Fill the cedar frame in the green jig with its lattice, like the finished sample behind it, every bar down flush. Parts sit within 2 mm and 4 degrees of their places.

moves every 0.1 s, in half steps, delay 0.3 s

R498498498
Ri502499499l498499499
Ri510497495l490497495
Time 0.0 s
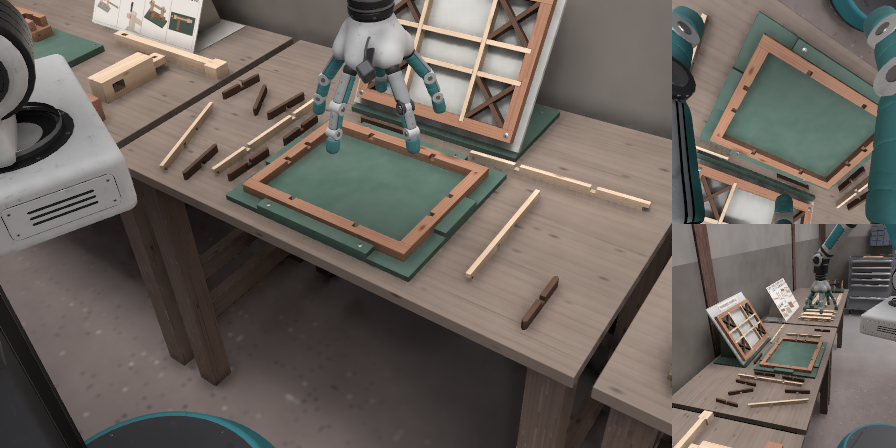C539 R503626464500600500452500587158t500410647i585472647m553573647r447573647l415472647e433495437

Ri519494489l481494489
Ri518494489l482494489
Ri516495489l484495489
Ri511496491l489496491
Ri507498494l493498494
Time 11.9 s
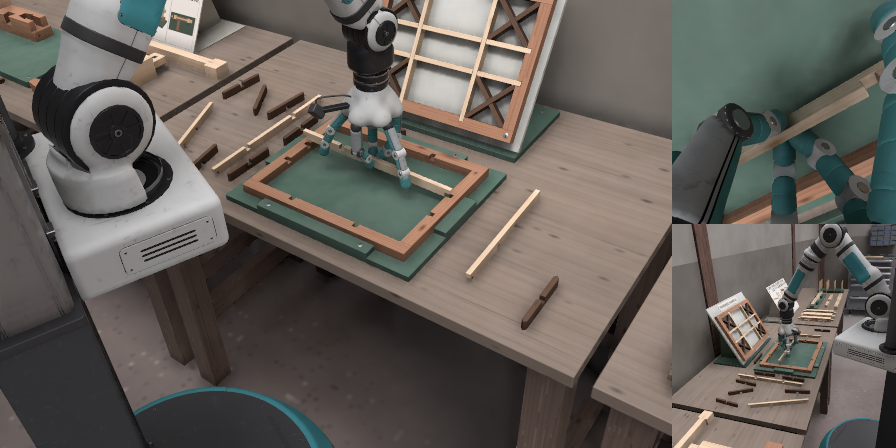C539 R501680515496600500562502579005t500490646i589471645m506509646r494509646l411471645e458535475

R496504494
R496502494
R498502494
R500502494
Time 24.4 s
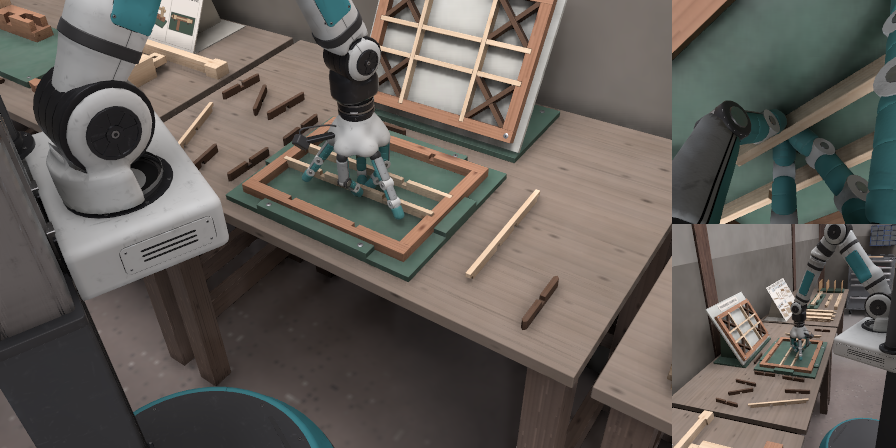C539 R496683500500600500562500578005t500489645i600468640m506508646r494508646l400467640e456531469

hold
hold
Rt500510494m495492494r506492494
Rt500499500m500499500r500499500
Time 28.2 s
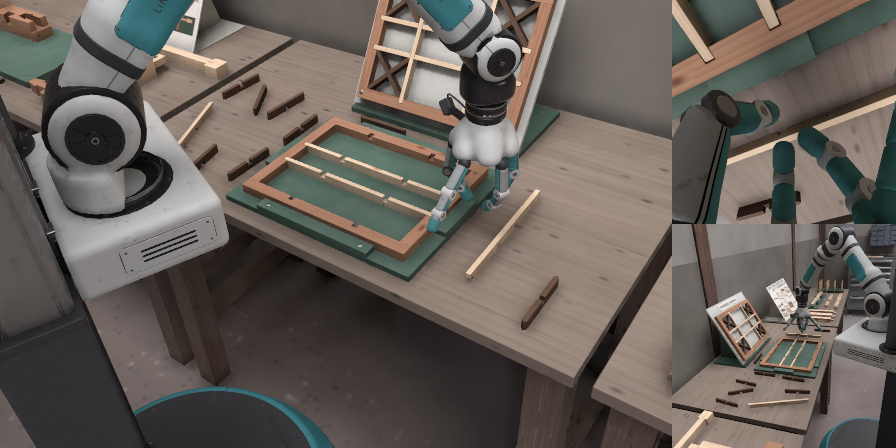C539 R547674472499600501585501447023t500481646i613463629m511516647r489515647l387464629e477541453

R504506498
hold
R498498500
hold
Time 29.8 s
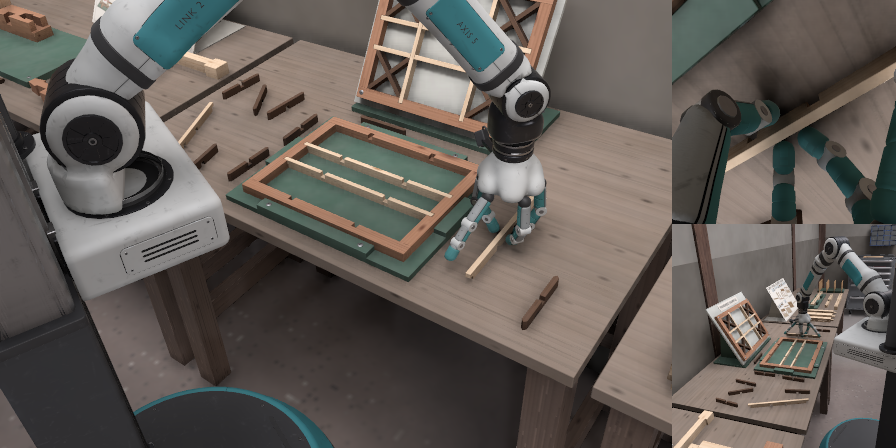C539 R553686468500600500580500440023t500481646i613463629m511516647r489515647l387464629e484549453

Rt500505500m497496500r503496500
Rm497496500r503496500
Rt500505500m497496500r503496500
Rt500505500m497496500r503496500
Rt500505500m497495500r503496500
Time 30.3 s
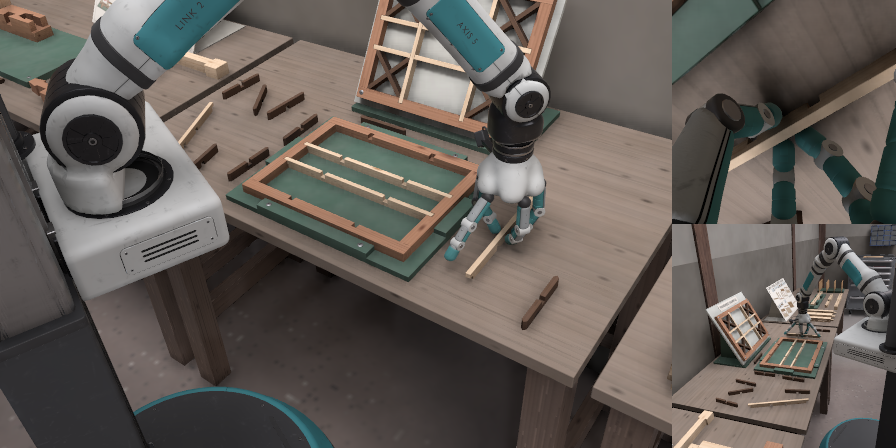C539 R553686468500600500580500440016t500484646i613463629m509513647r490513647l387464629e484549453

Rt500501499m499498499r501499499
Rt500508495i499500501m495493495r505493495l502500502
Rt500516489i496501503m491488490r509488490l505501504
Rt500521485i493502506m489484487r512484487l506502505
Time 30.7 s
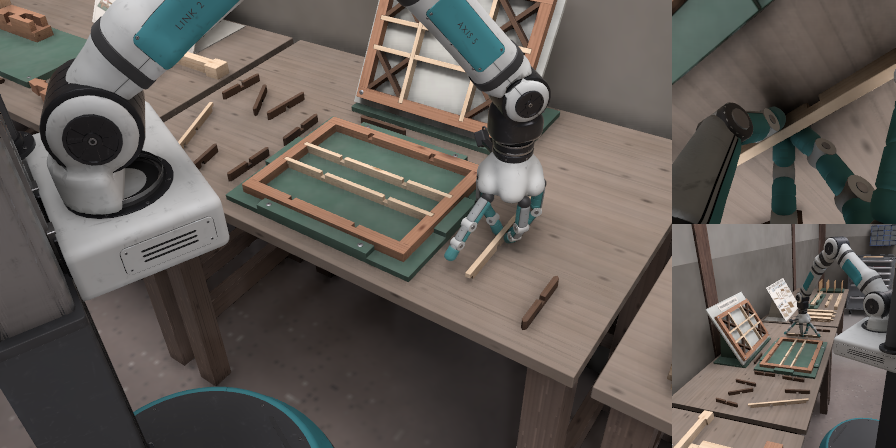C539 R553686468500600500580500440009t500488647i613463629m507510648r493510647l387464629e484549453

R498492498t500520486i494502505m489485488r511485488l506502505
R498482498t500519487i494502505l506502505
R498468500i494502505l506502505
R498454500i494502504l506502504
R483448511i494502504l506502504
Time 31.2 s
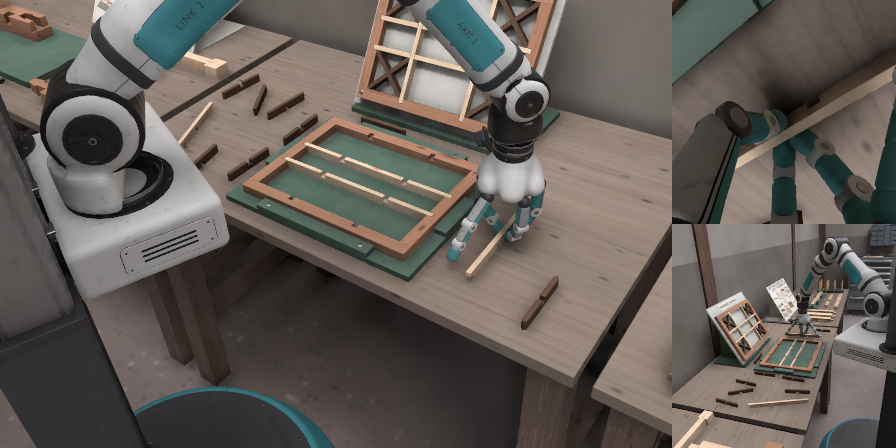C539 R552686468500600500580500440005t500490645i606465635m506509646r494509646l394465634e484548453

R459452526l507502504
R436462542i495502503r510485489l507502504
R423476551502500500500l507502504
R417488555502502498500i496501502l507502503
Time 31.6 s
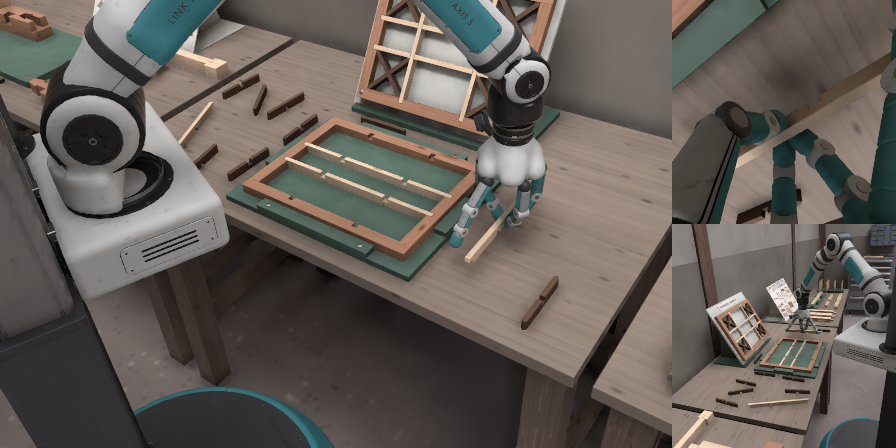C539 R551678469500600500580500440005t500490645i599468640m506509646r494509646l400468639e480544453

R415496557502502498500i497501502
R415498557
R415500557504500500500i497501501
R421504551i499500500
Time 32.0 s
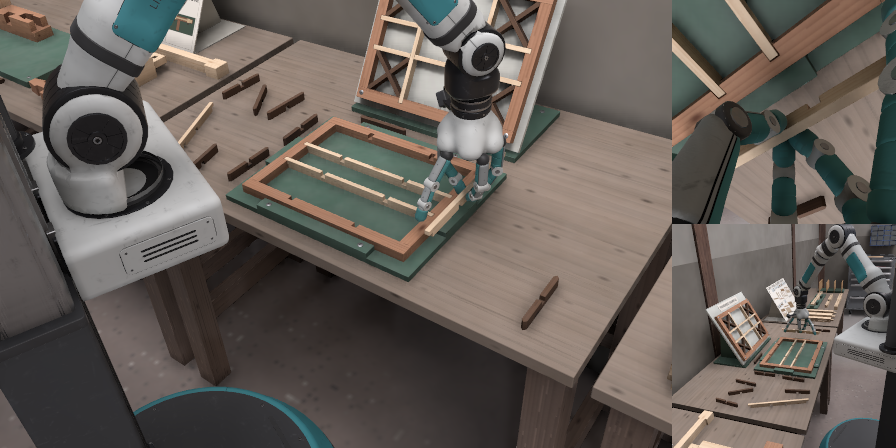C539 R536672480501600501579500439005t500490645i595469643m506509646r494509646l408470644e469535456

R432506544
R450508533i498501501m490485489
R467512520
R484510507
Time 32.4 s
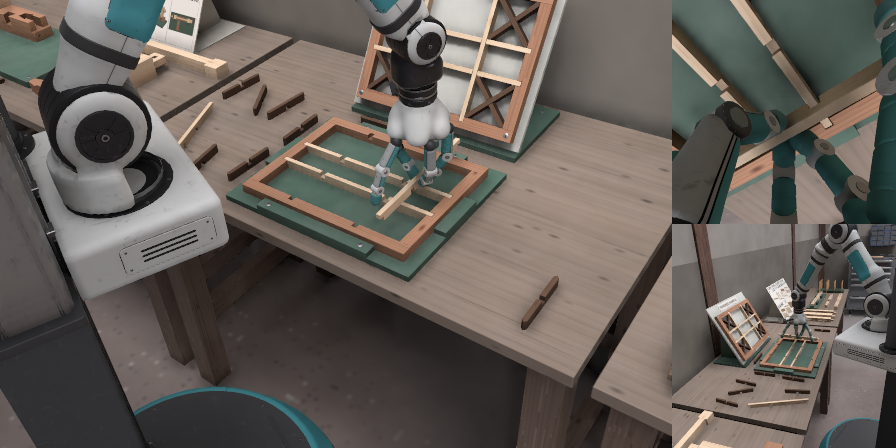C539 R518673492502600502579500439005t500490645i591470644m506509646r494509646l411471645e461531461

R494504500
hold
hold
hold
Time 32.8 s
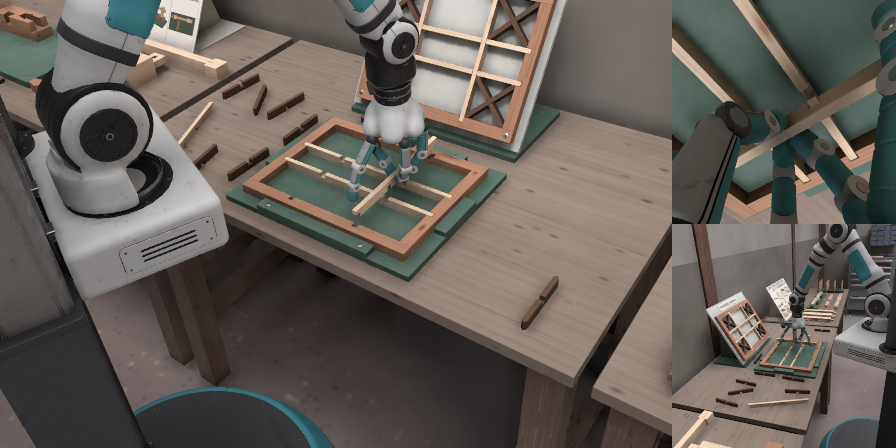C539 R511675497502600502579500439005t500490645i590471645m506509646r494509646l411471645e458530464

R500506498500502498500
R498514498500502494500
R496518498
R498518498
R500514498
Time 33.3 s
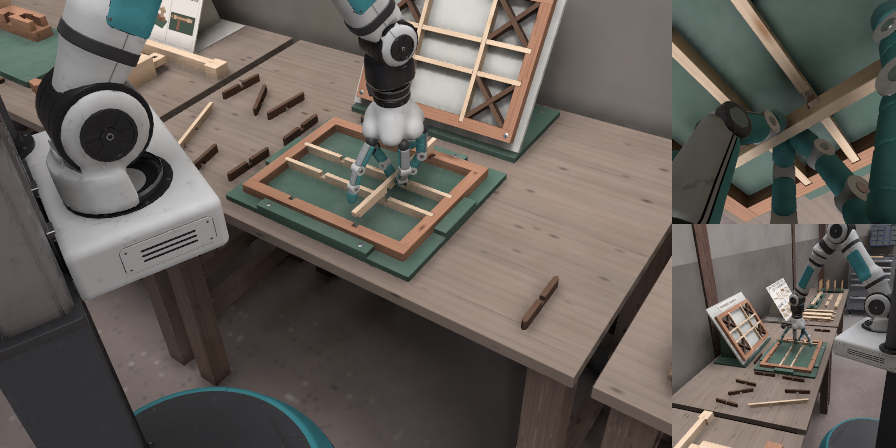C539 R511677497504600502579499438005t500490645i590471645m506509646r494509646l411471645e459531465

R500510498
R498506498
Rm491484488r509485489
R498500500
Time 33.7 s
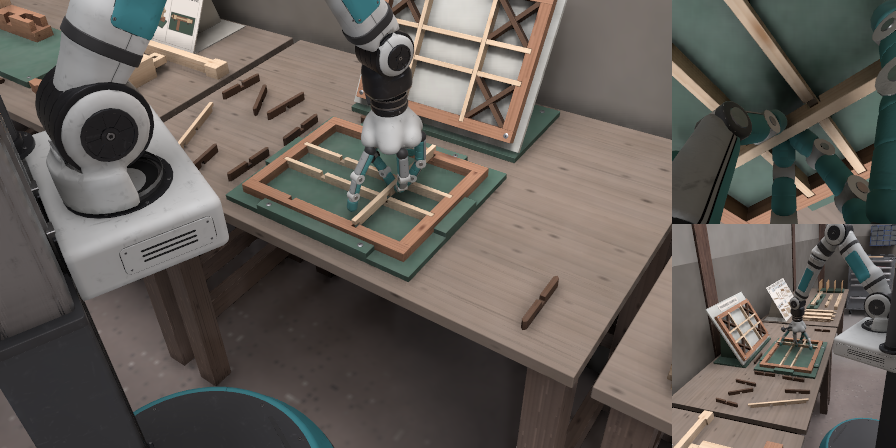C539 R511680497504600502579498438005t500490645i590471645m506509646r494509646l411471645e460532466

R498500500
R496502498
R496504496498498500500
R498506496496498502500
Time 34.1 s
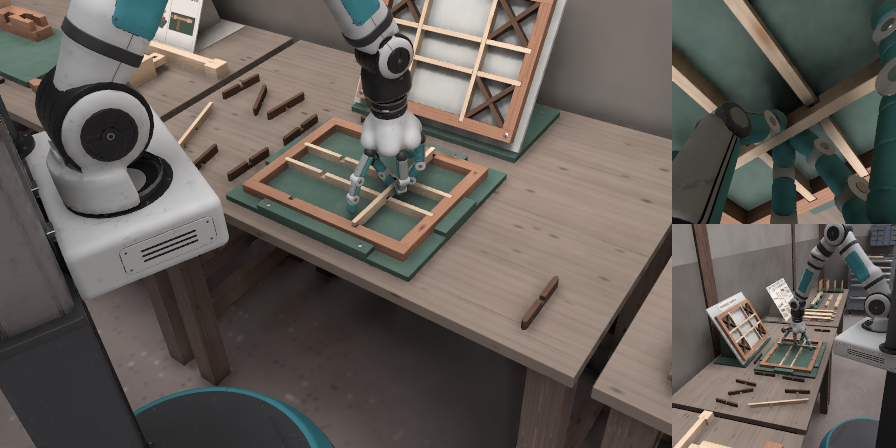C539 R510681497504600502579498438005t500490645i590471645m506509646r494509646l411471645e461533466

R500504498496500504500
R500504498
R500504496498502500500
R500504496500504500500
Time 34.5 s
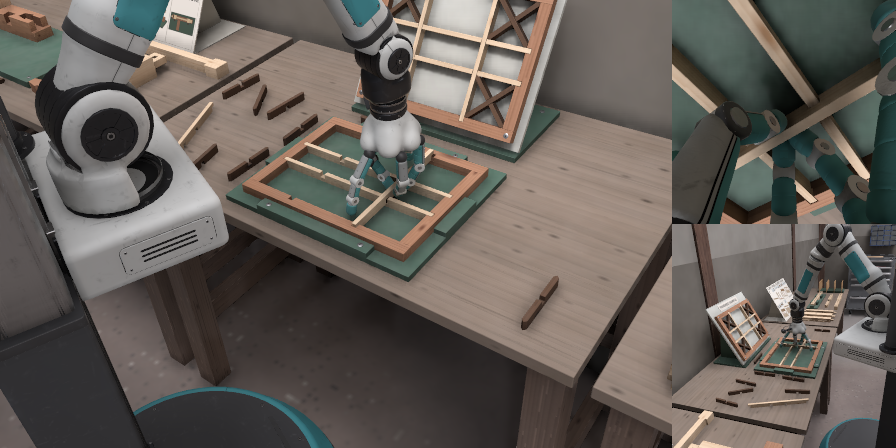C539 R510682497503600500579498439005t500490645i590471645m506509646r494509646l411471645e461533467

R500502496
R500502498
R498504502498498502500
hold
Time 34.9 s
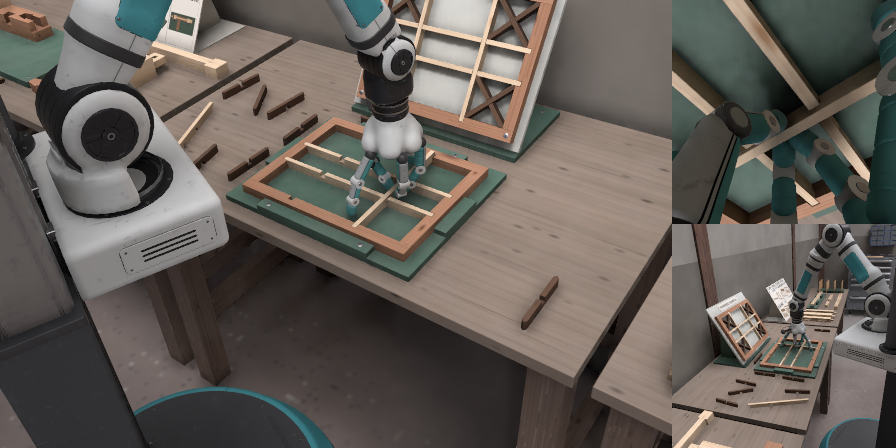C539 R510683497502600500578498438005t500490645i590471645m506509646r494509646l411471645e462534468

hold
hold
Rt500510495m495492495r505492495
Rt500499500m500499500r500499500
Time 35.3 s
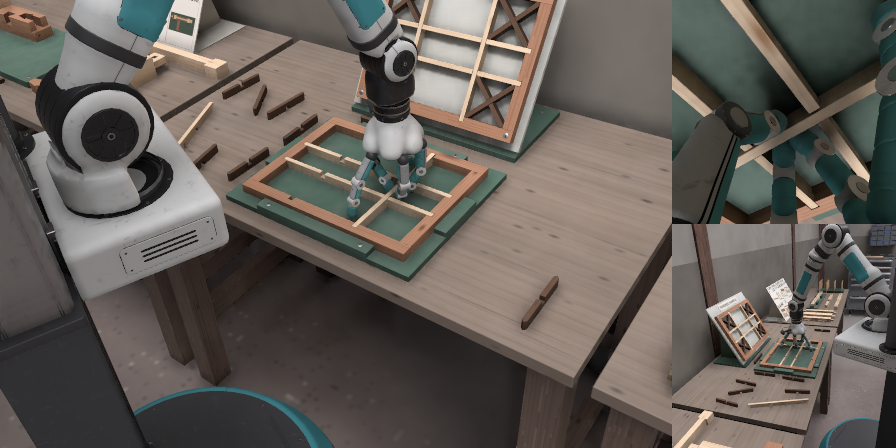C539 R510684497502600499579498438005t500490645i590471645m506509646r494509646l411471645e463535468

Rm501500500r499500500
Rm500500499r500500499
Rt500500499m500500499r500500499
Rt500499499i502500499m501500499r499500499l498500499
Rt500496500i503499499m502502499r498501499l497499499
Rt500497500
Rt500499501m502501500r498501500
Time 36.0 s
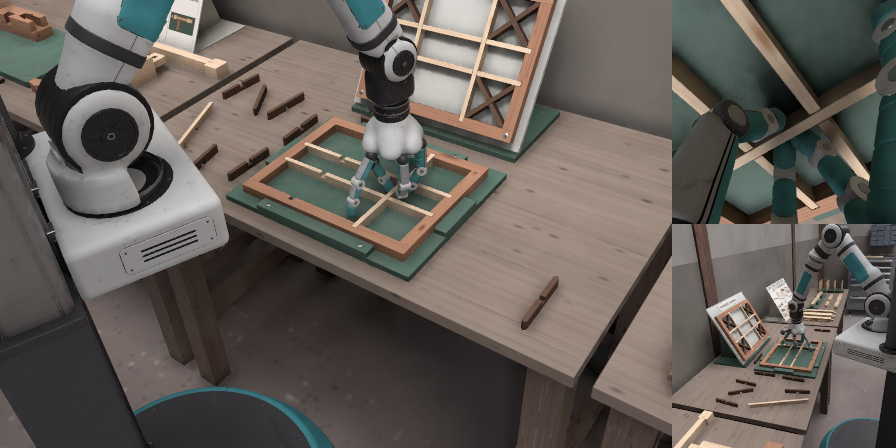C539 R510684497502600499579498438010t500488645i590471645m507512647r492512647l411471645e463535468

hold
hold
Rr501500500
hold
Ri501500499l499500499
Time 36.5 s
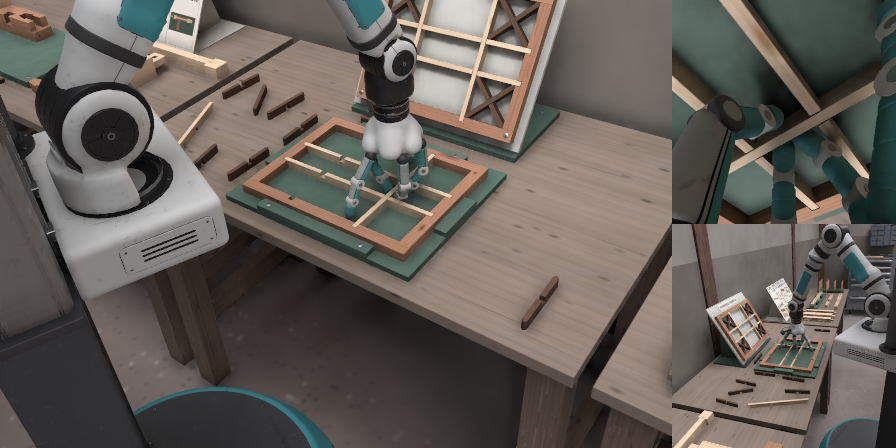C539 R510684497502600499579498438015t500486646i593470644m509513646r490513646l408470644e463535468

Rt500499500i509497494r499500500l489497494
R500492498t500496500i515495490m502503500r498502500l487496492
R500480498t500495500i515495489l487496491
R494466500i510497492r498502501l489496491
R484454507m501501501
R463454520500498500500i502499498l495498496
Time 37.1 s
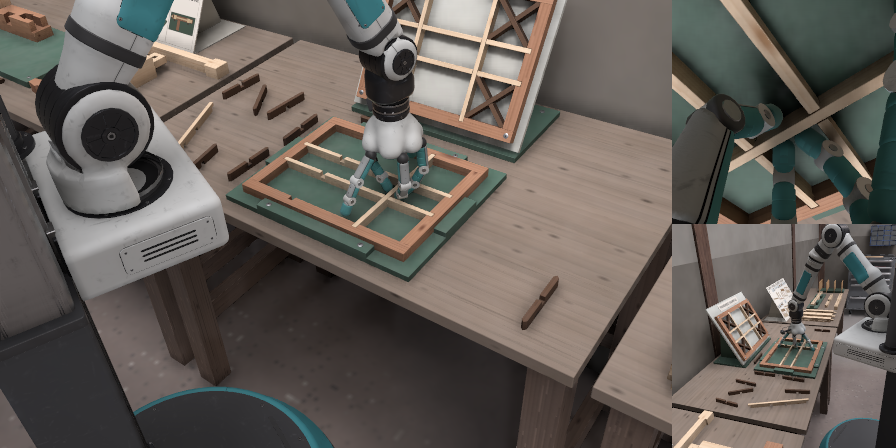C539 R510683497501600499579498438018t500483646i604466637m510514646r490514646l398467638e463535468

R434464538500494500500l497499498
R415480553500492500500
R405490558500492500500i503499497
R403496558500492502500
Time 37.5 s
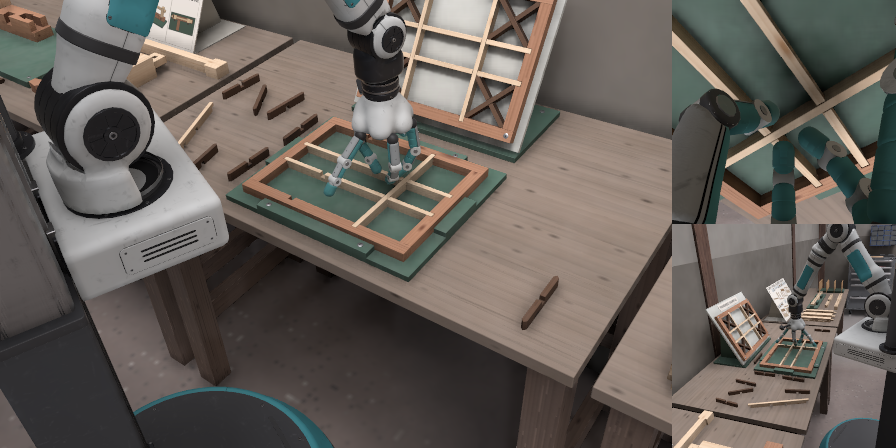C539 R505674501502600499579498439023t500481646i607466635m512516647r488515647l388464630e456530466

R403498558502490502500
R405498558502488502500
R403498558502486502500
R403500558502486502500
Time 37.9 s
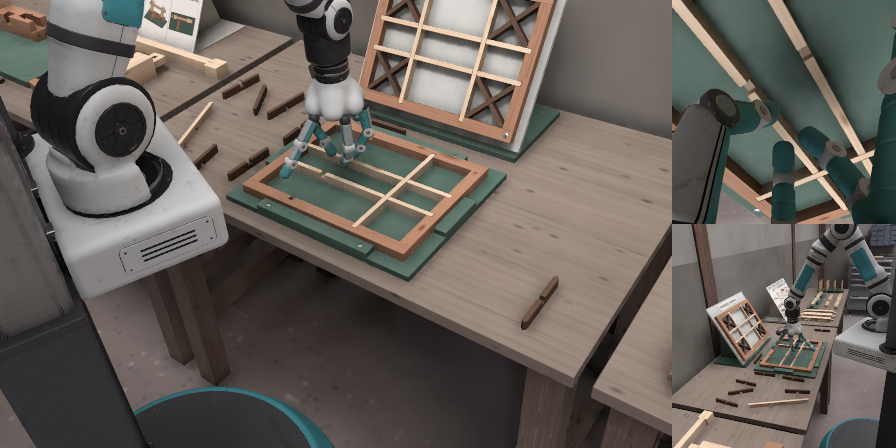C539 R485672513502600498583497444023t500481646i606466636m512516647r488515647l387463629e446526470

R403500560502486502500
R405498560500486502500
R405498558500486504500
R403500558502486504500
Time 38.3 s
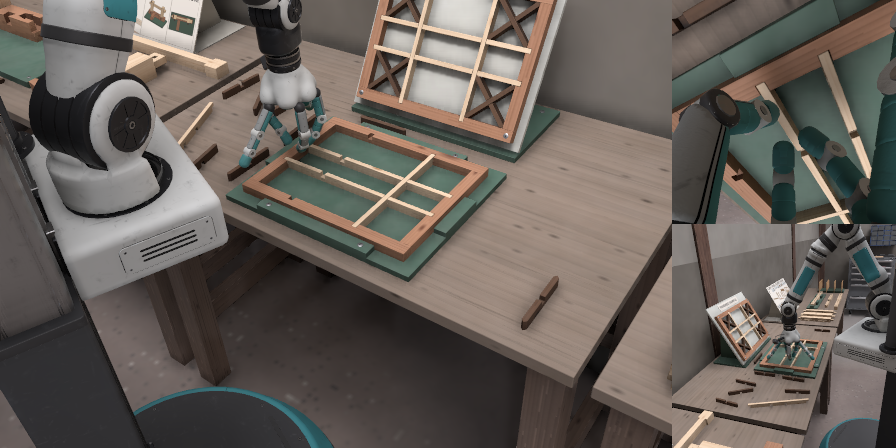C539 R464672526502600499588498453023t500481646i605466636m512516647r488515647l388463630e437526475

R403498560502486502500
R403498560502488502500
R405498560502490502500
R405500560500490502500
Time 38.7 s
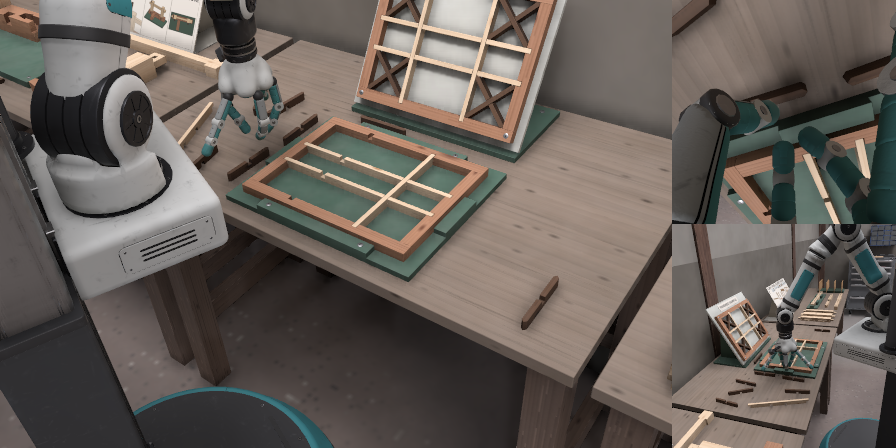C539 R444672539501600500592499462023t500481646i605466636m512516647r488515647l388463630e429527481

R403502558500492502500
R409506555502494502500
R421512549502494502500
R440518536
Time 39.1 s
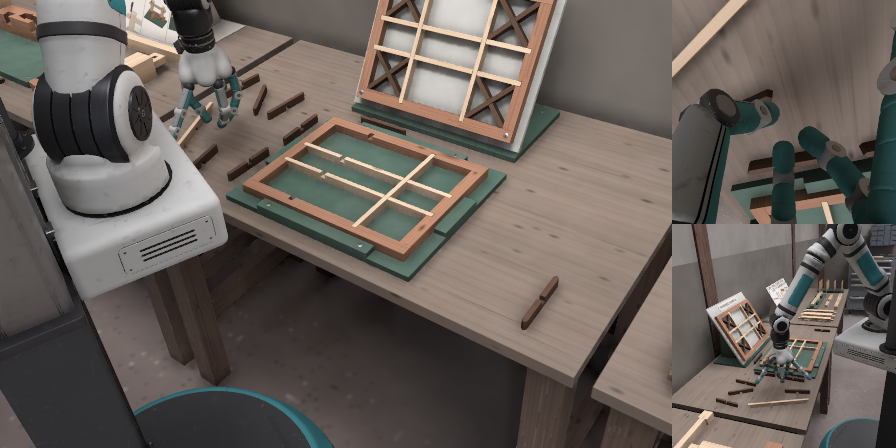C539 R423672552501600499595499469023t500481646i605466636m512516647r488515647l388463630e420530487

R465520520
R486516509
R496506502
hold
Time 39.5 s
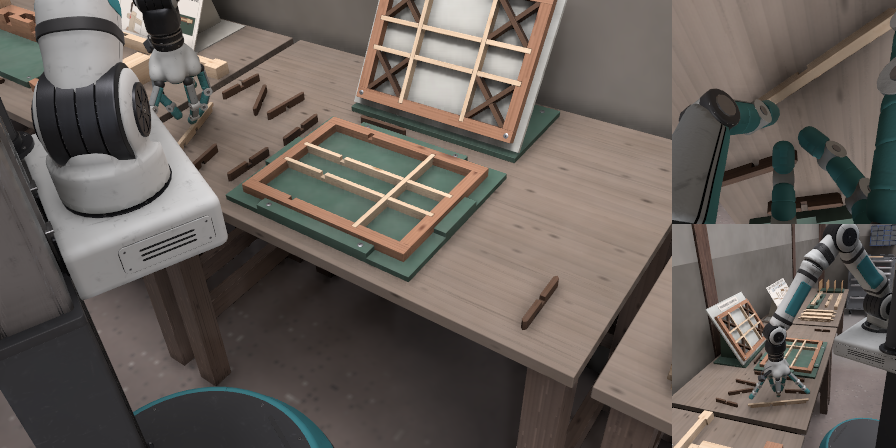C539 R408676562501600500596499472023t500481646i605466636m512516647r488515647l388463630e412536496

hold
hold
hold
hold
R502498498
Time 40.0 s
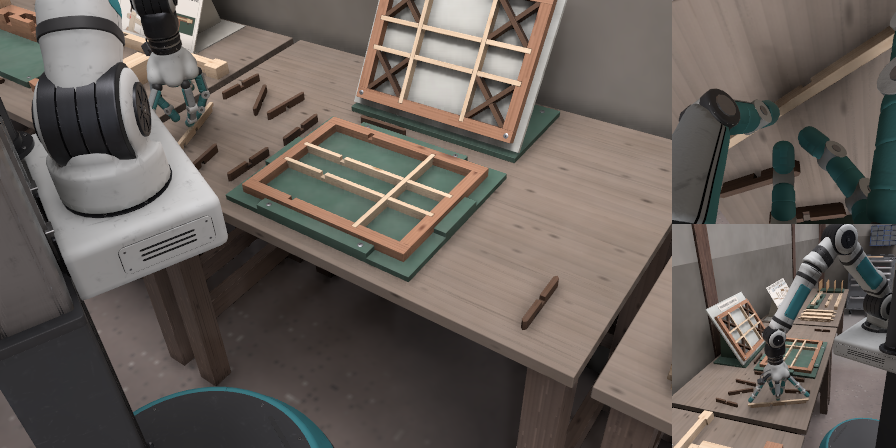C539 R407677563500600500596500472023t500481646i605466636m512516647r488515647l388463630e412537496

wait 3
R500514498
R500530498500498500500
R500536498
R500530498
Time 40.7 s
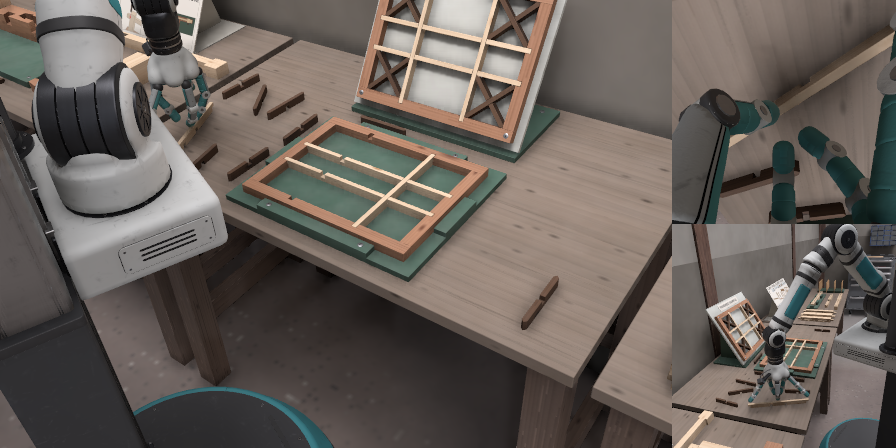C539 R407677563500600500596500472023t500481646i605466636m512516647r488515647l388463630e412537496

R500522498
R500514498
hold
hold
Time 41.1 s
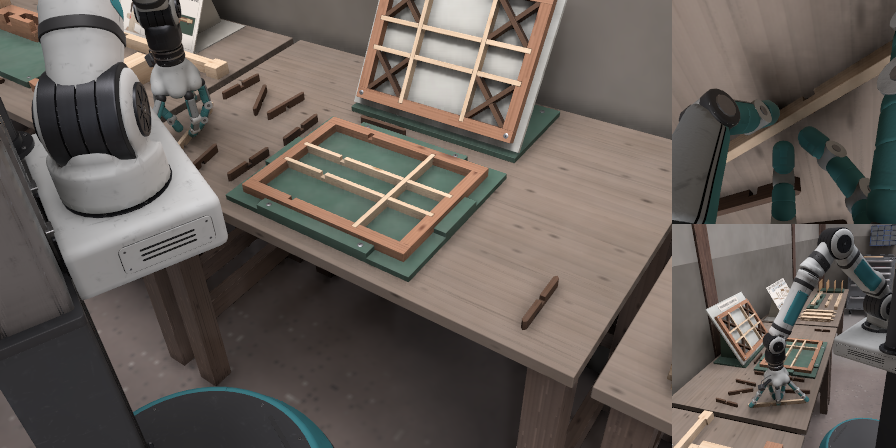C539 R407684563500600500596500473023t500481646i605466636m512516647r488515647l388463630e412540500

R500498500
hold
Rt500501501i507498493m499498500r502498500
R500498498t500504501m497495500r504496500
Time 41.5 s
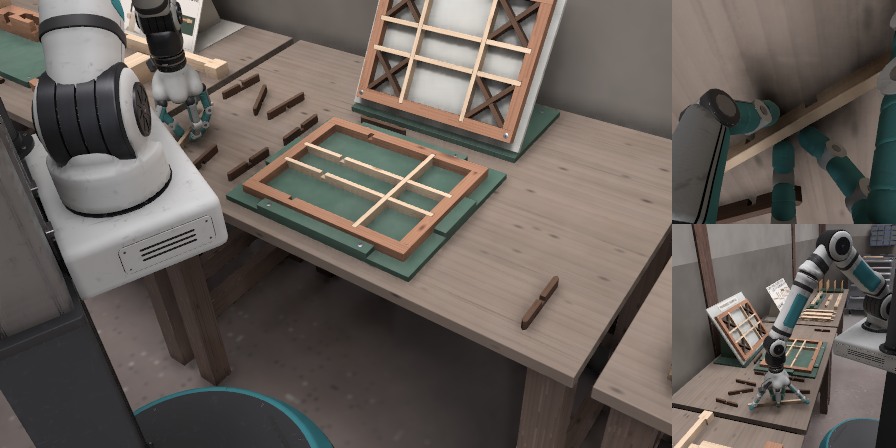C539 R407686563500600500596500473023t500481646i605466636m512516647r488515647l388463630e412542502

Rm497495500r504495500
Rt500506500m496495500r504495500
Rt500506499i505498495m496495499r504495499
Rt500506499m496495499r504495499
Rt500501499r501498499
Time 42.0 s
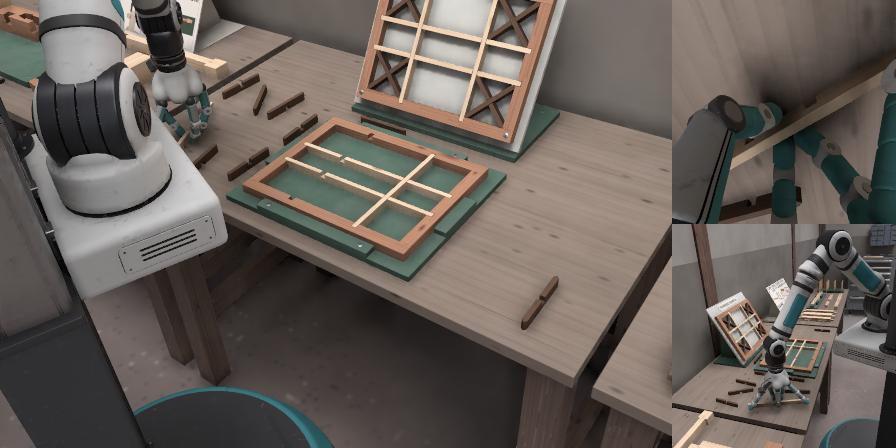C539 R407686563500600500596500473014t500484647i608465634m509512647r492512647l388463630e412542502

Rt500508495i503499497m495494495r505493495l501500501
Rt500516490i500500499m491488490r509488490l504501503
Rt500522485i497501503m488484486r512484486l507502506
R500496498t500521486i495502504r512484487l506502505
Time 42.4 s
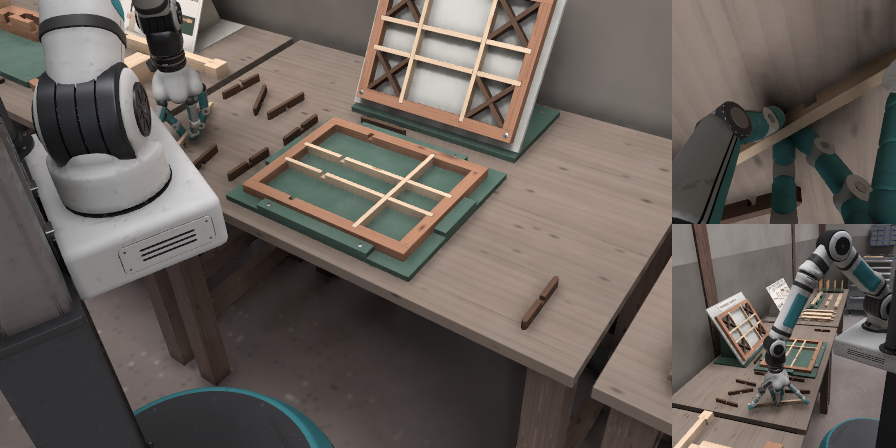C539 R407686563500600500596500473008t500487647i609465633m507509648r493509648l388463630e412542502

R500486498i496501503m489485488r511485488l506502505
R500474498t500520487i496501503l506502505
R502460496i495502503l506502504
R510450491500502500500l505502504
